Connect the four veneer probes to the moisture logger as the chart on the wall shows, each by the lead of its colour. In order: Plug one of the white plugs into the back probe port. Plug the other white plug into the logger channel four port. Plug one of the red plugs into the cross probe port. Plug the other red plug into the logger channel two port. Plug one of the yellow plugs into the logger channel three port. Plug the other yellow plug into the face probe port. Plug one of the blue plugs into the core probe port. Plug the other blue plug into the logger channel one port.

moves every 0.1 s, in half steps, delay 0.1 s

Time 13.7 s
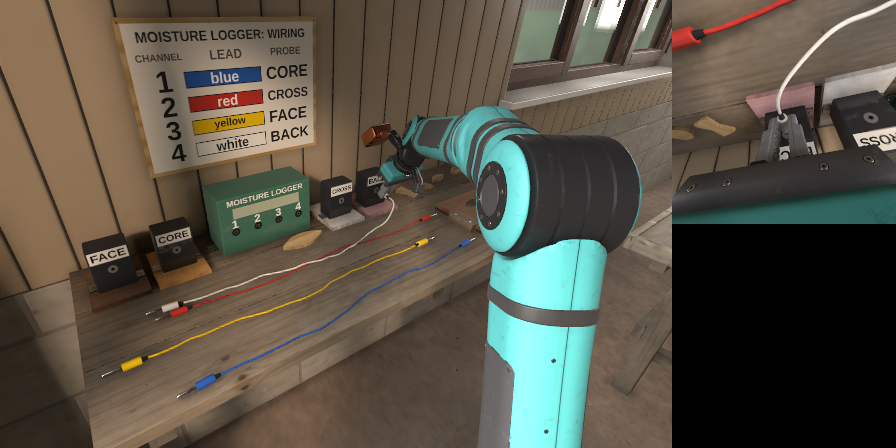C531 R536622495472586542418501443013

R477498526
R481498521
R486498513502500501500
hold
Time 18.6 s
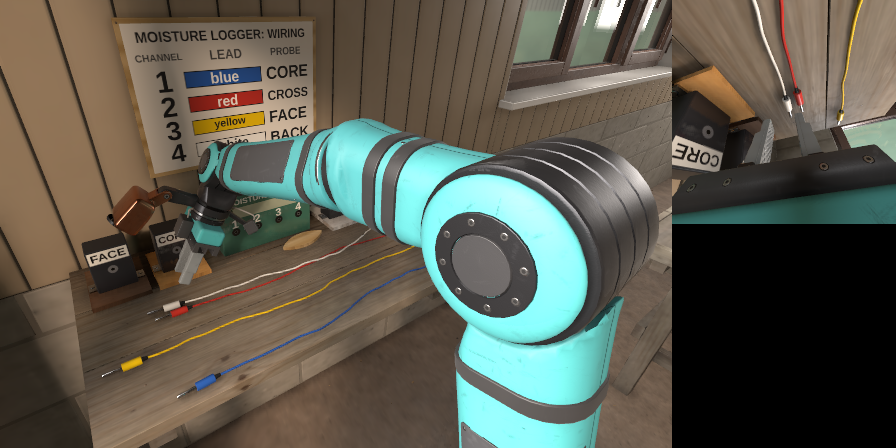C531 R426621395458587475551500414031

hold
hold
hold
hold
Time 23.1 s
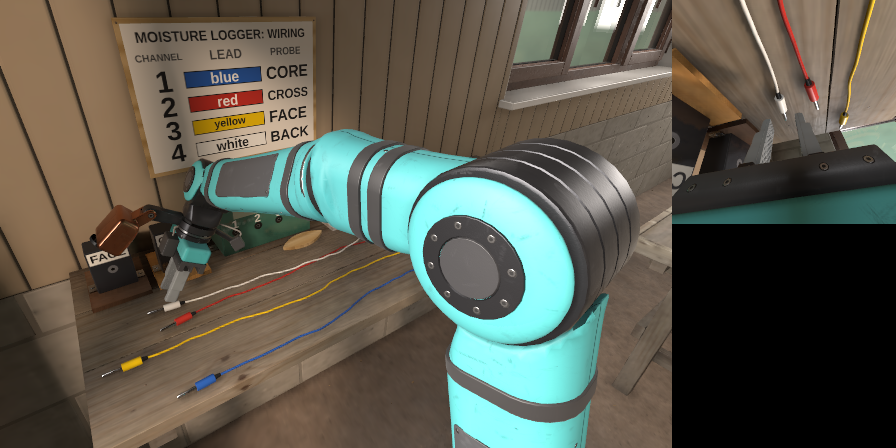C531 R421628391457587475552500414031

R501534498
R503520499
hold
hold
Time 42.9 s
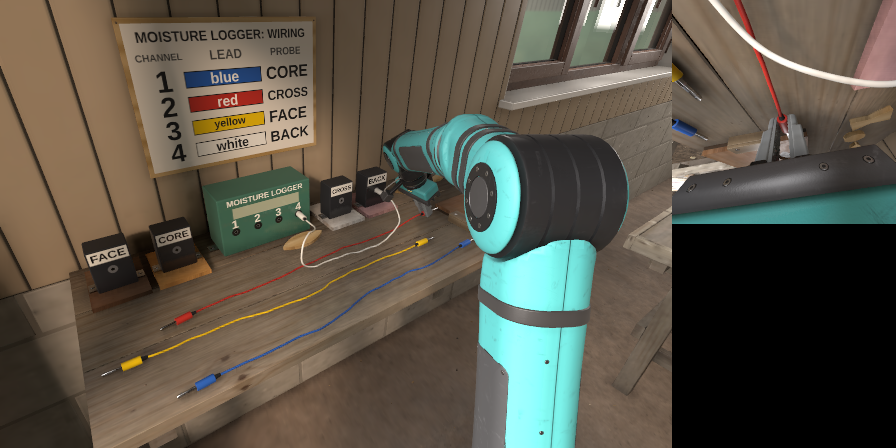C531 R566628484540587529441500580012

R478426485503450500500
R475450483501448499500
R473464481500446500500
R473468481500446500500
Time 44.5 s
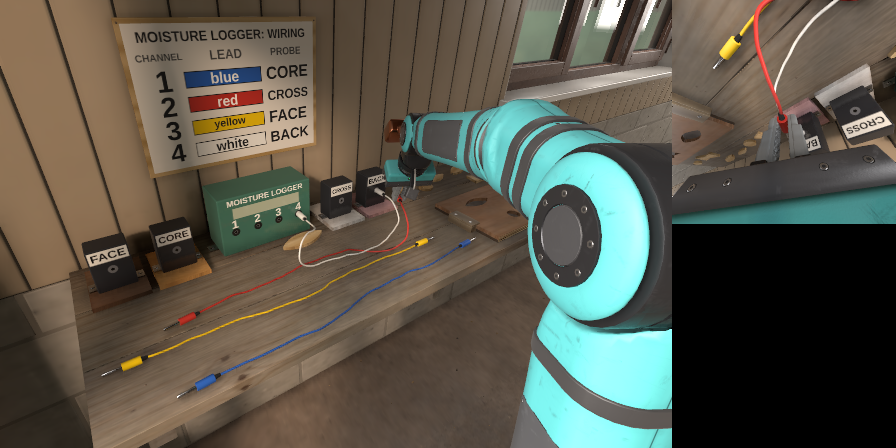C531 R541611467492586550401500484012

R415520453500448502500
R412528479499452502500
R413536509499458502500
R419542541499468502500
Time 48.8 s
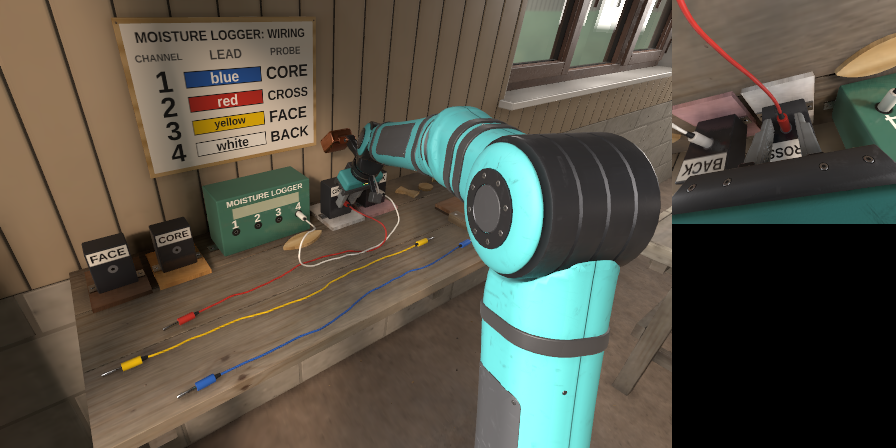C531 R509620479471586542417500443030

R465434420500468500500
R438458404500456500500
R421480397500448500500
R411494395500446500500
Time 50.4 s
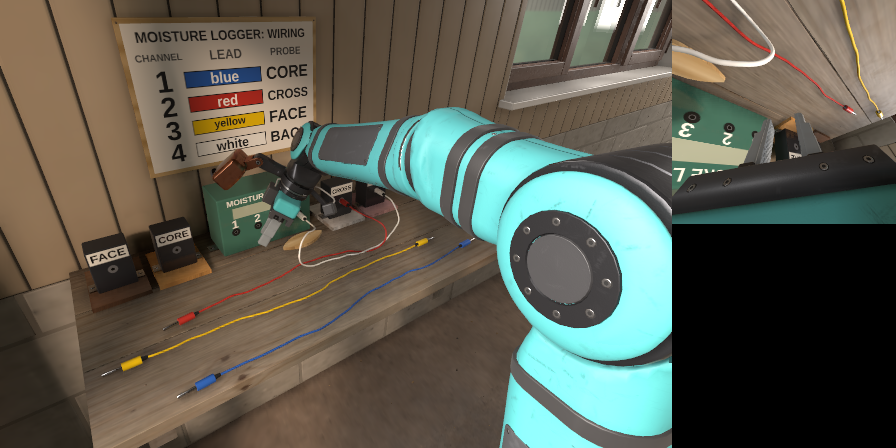C531 R462614420450587497506501400030

R408506392498444502500
R409506393500444502500
R409508393500444500500
R412514395500444500500
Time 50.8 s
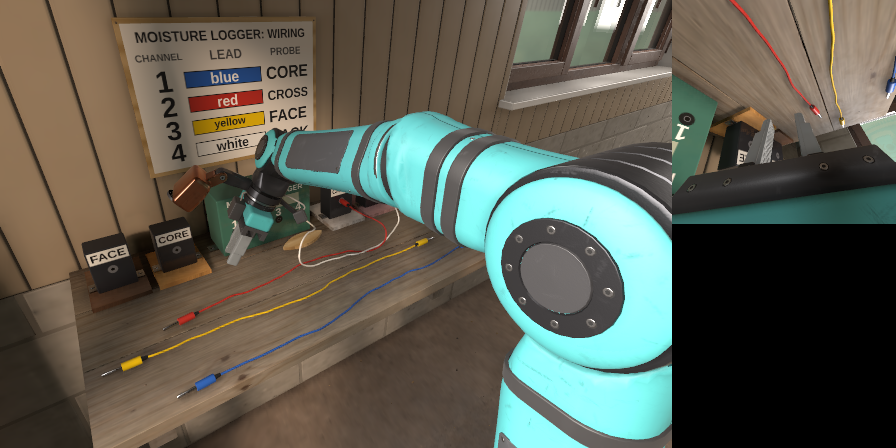C531 R448615404453587483535500406030

R417520398498444499500
R425530409498448499500
R436536420497454501500
R452536440499464502500
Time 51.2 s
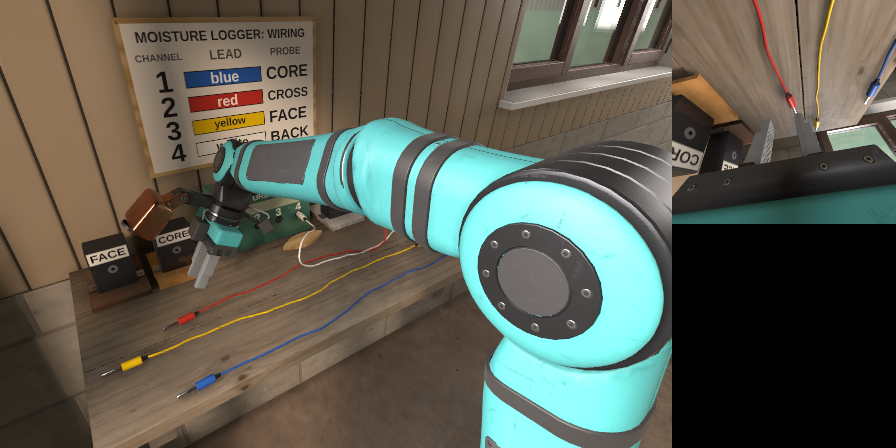C531 R435619389461587471560500420030

R468528457499474502500
R483516474
hold
hold
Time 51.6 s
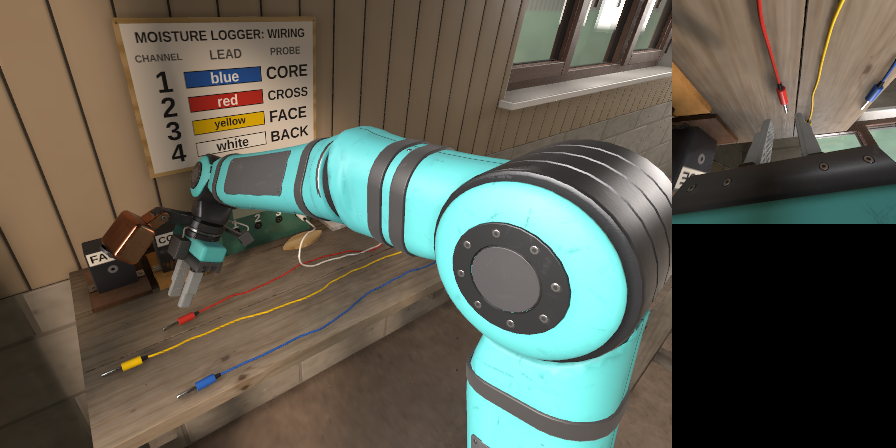C531 R430623382465587465570500429030

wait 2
R501498499
hold
R503500500
hold
R506498500
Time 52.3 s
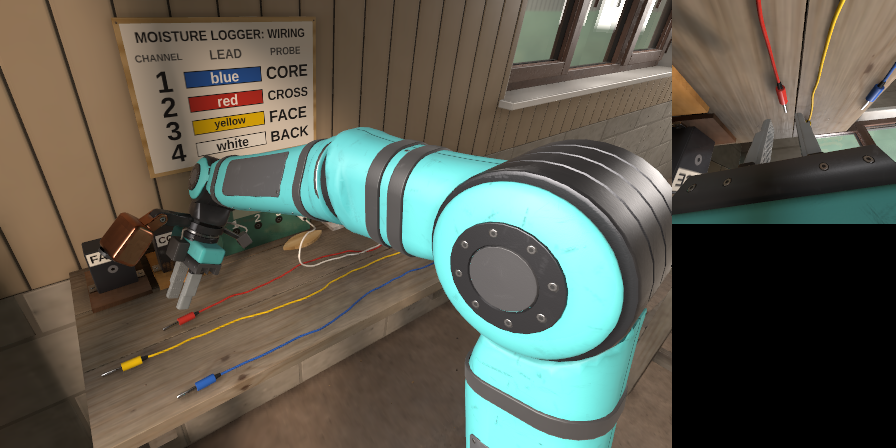C531 R429624382465587465571500429030

hold
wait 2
R501498499
R501500499
R506516500500502500500
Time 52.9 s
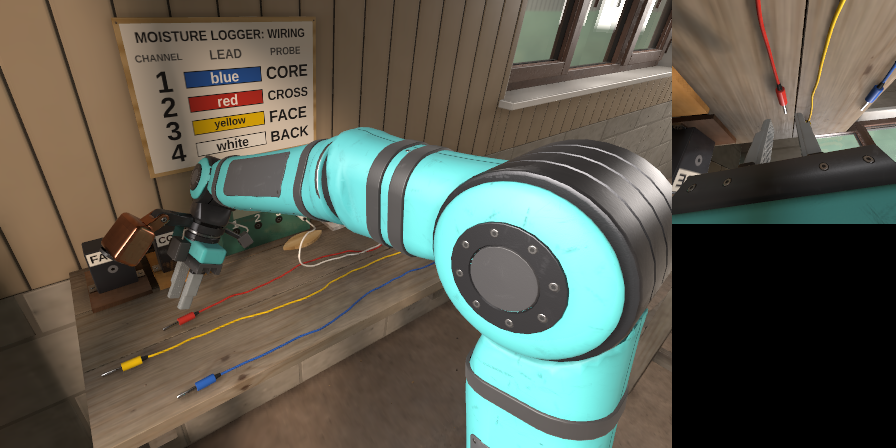C531 R430624382465587465571500429030

R510532501500504500500
R514548503500506500500
R513554501
R510546501
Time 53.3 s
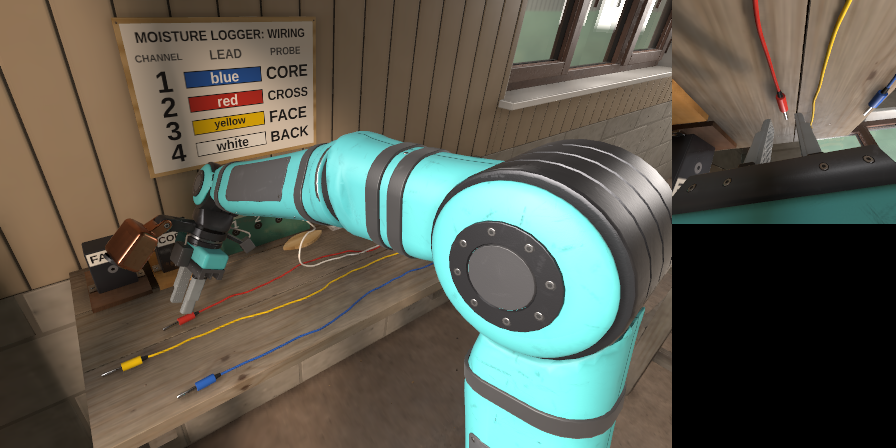C531 R430628383464587465570500428030

R506536500
R503520500
hold
hold
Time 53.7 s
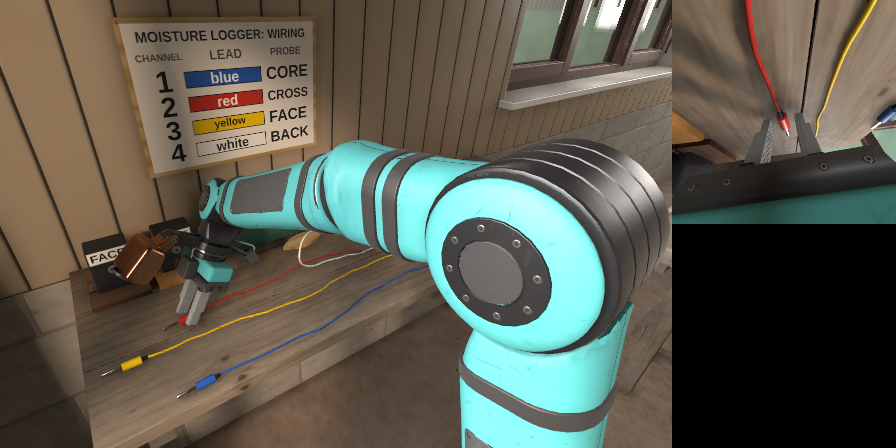C531 R431635383464587466569500427030

R503498497500500500470
hold
hold
R501498499
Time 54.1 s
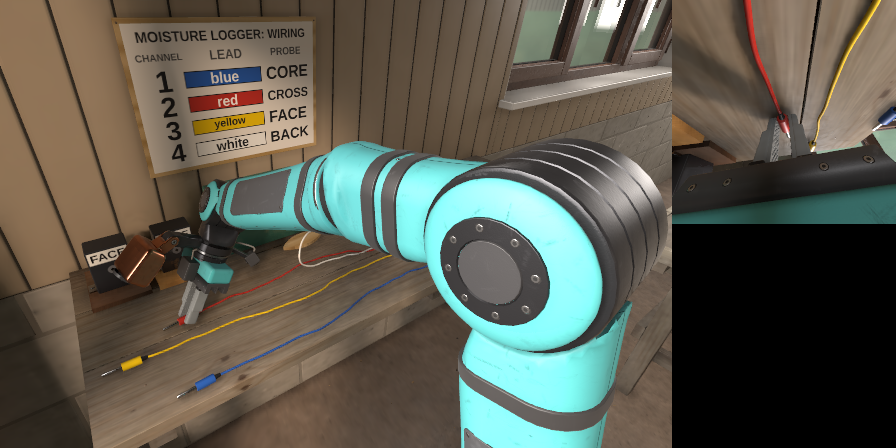C531 R431635383464587466569500427013

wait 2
R510470501500510500500
R520440502500520500500
R537406502500534500500
R552392501502542501500
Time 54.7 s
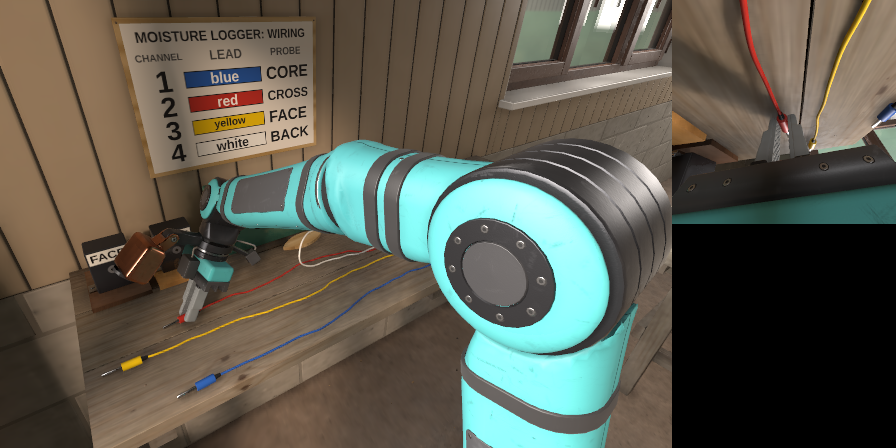C531 R432632383463587467566499425012

R567402497502550501500
R575422495502552501500
R582444489500554500500
R586458491500554500500
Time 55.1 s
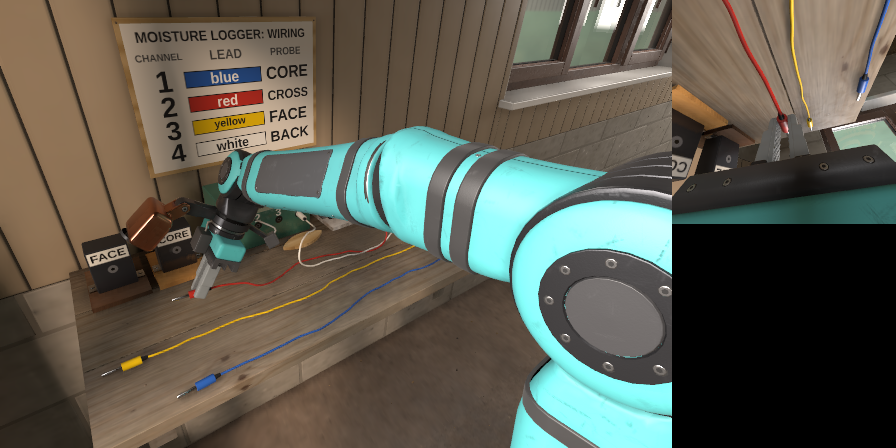C531 R442617383455587478543500410012

R589466495500554500500
R589472502502554501500
R589480510502556501500
R588486517502556500500
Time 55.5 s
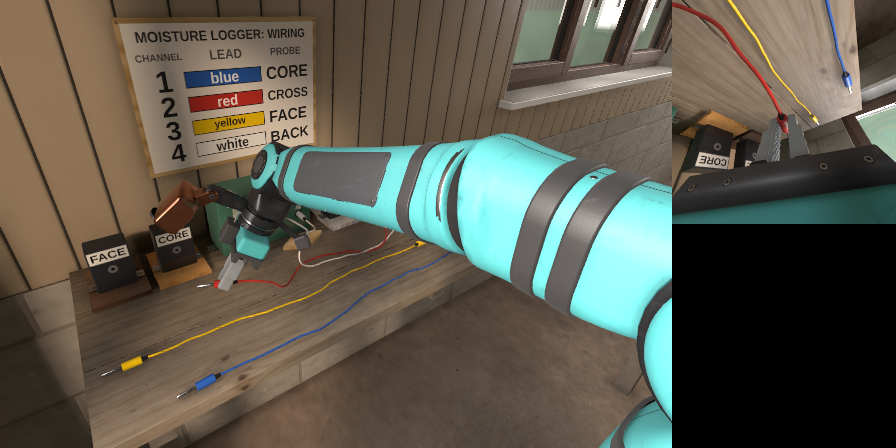C531 R454612382451586490519500402012

R590492525500556500500
R591494530500554500500
R589498534500554498500
R586498536502554498500
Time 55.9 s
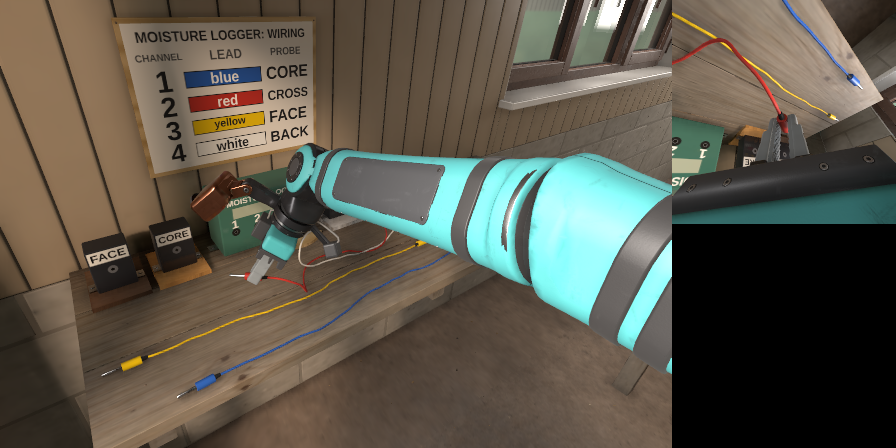C531 R469610386450586506487499401012

R576502542502554498500
R564502550502554500500
R543508562502556499500
R523512573502556499500
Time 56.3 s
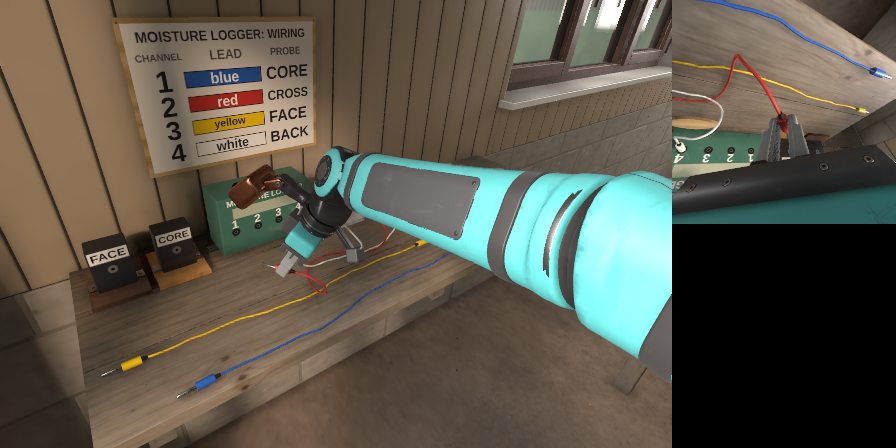C531 R479611392453586518463499407012

R500516585502556499500
R480520596502554499500
R464522606502554499500
R451526612502552499500
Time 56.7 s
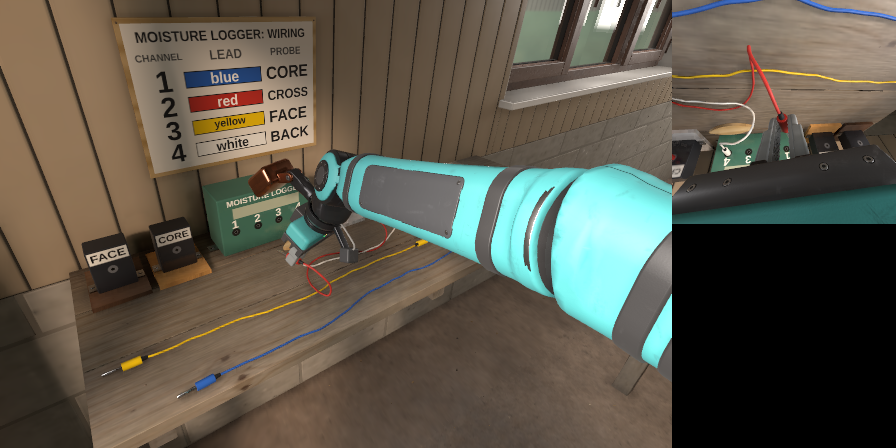C531 R481613404461587531437499422012

R442530614501544499500
R435532614503532500500
R434532606503520500500
R435528597
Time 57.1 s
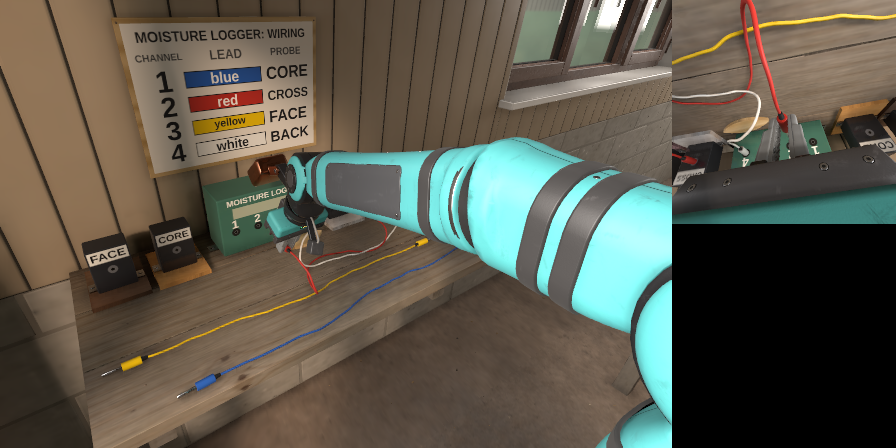C531 R474618421470587540420500440012

R447520575
R460510555
R478504533
hold
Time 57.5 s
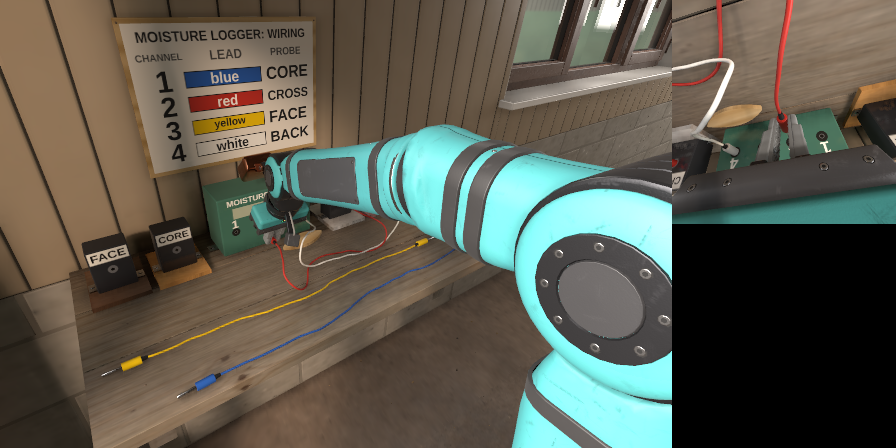C531 R465622434472587542417500444012

hold
hold
hold
R497496505
R494496513502500501500
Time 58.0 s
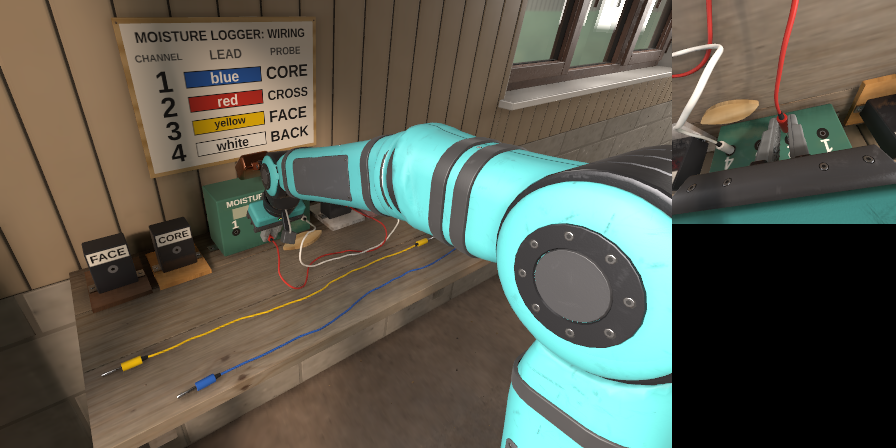C531 R463622436472586542417500444012

R489496519
R487496523
R485496522
R485496522
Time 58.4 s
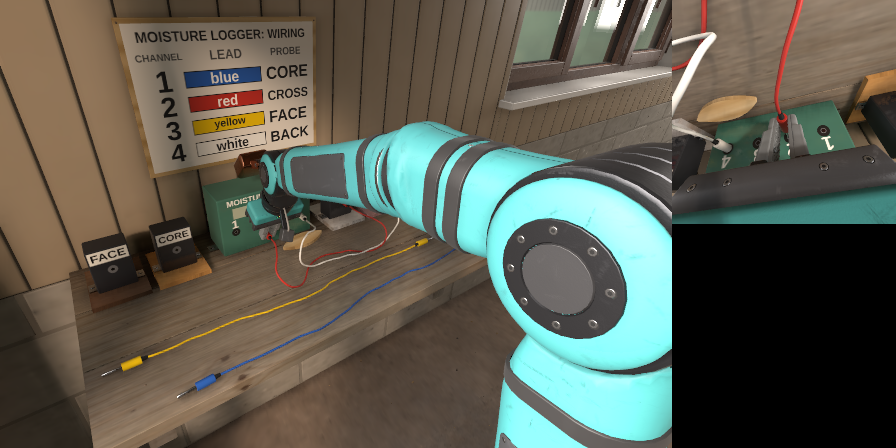C531 R462622439472586542417500444012

R485498521
R485498521
R483498525501500503500
R484498523
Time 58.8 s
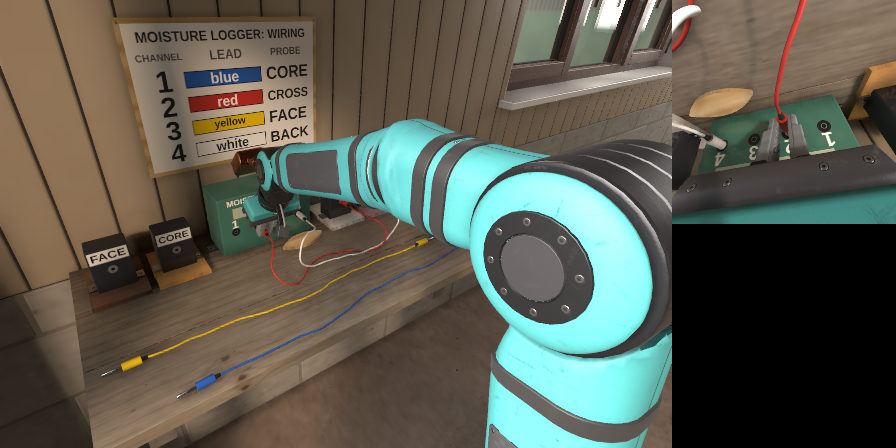C531 R459622442472586542417500444012

R483498525
R485498526
R489498519
hold
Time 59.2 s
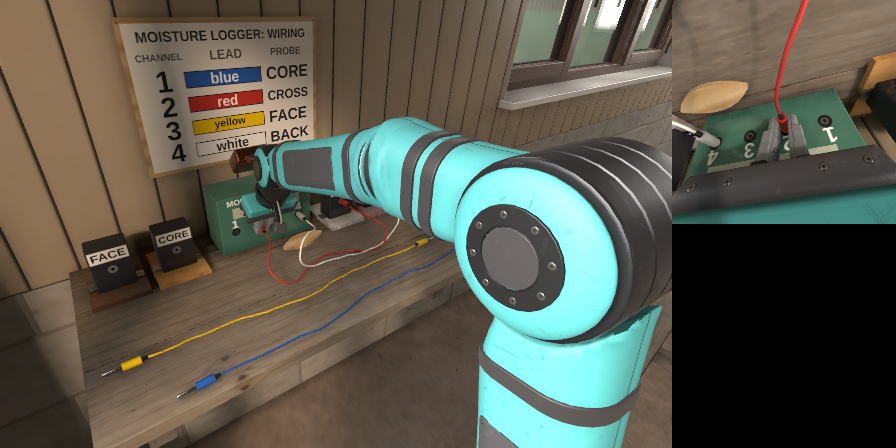C531 R457622445471586541417499444012

hold
R492498512
hold
hold
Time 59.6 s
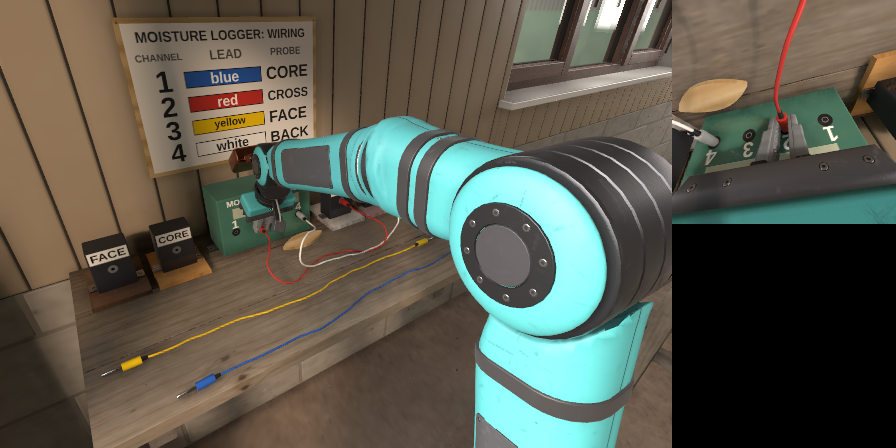C531 R457622445472587541417499444012

R499498502
R503496495
hold
hold
